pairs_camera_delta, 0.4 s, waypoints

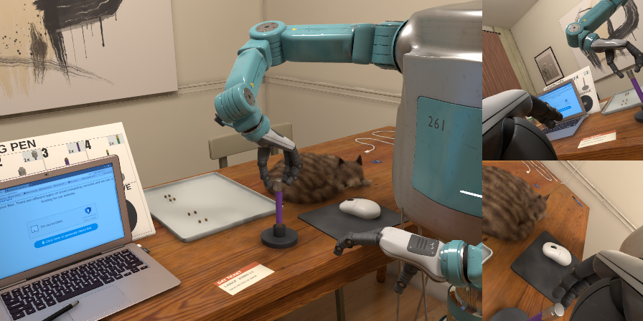R 85 46 1077, 4 95 31, 90 -17 41, 33, tips 15 23 124, 24 71 126, 7 71 125. L 218 178 787, -36 55 75, 81 59 -5, 96, tips 15 12 123, 21 -106 124, 4 -106 125. Base. Camera 535, -4 -95 -31

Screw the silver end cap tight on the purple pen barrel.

R: position x=+1 y=+1 z=+0 rotation rx=-1.6 ry=-45.6 rz=-14.7 grip=-12 thumb thumb_x=+0 thumb_y=+6 thumb_z=+0 index index_x=+0 index_y=-8 index_z=+0 middle middle_x=+0 middle_y=-6 middle_z=+0 | L: position x=+0 y=+0 z=+0 | base forward=+0 left=+0 turn_left=+0.0
